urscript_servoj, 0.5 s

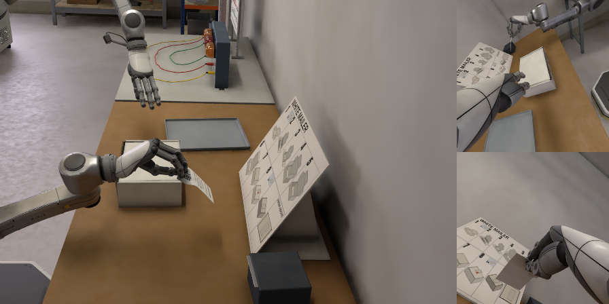R joints 6 27 -12 105 -46 -17 70, 684 -306 193, 88 4 -48, 48 2 88, 0, tips 17 43 134, 25 55 136, 6 56 135, -11 50 130. L joints 116 65 -147 113 -15 14 104, 537 204 177, -5 11 -99, -37 92 12, 39, tips 31 -105 101, 29 -154 105, 5 -165 110, -19 -157 105. Torso joints 736. Base. Camera 694 -1351 779, 9 89 -46, 100 -7 5
servoj([0.1103, 0.4639, -0.2012, 1.8296, -0.7949, -0.3001, 1.2283]) # right
rq_move(255) # right
set_thumb([0.017, 0.043, 0.134]) # right
set_index([0.025, 0.055, 0.136]) # right
set_middle([0.006, 0.056, 0.135]) # right
set_ring([-0.011, 0.050, 0.130]) # right
servoj([2.0212, 1.1321, -2.5701, 1.9796, -0.2667, 0.2516, 1.8114]) # left
rq_move(160) # left
set_thumb([0.031, -0.105, 0.101]) # left
set_index([0.029, -0.154, 0.105]) # left
set_middle([0.005, -0.165, 0.110]) # left
set_ring([-0.019, -0.157, 0.105]) # left
set_torso([0.736])
set_base([0.000, 0.000, 0.0000])

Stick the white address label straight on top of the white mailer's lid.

servoj([0.0311, 0.2254, -0.3220, 1.9540, -1.0238, -0.3837, 1.1599]) # right
set_thumb([0.016, 0.056, 0.129]) # right
set_index([0.023, 0.046, 0.133]) # right
set_middle([0.007, 0.053, 0.133]) # right
set_ring([-0.012, 0.050, 0.130]) # right
servoj([2.0189, 1.1315, -2.5691, 1.9794, -0.2668, 0.2498, 1.8109]) # left
rq_move(161) # left
set_index([0.028, -0.155, 0.105]) # left
set_torso([0.737])
set_base([0.000, 0.000, -0.0001])
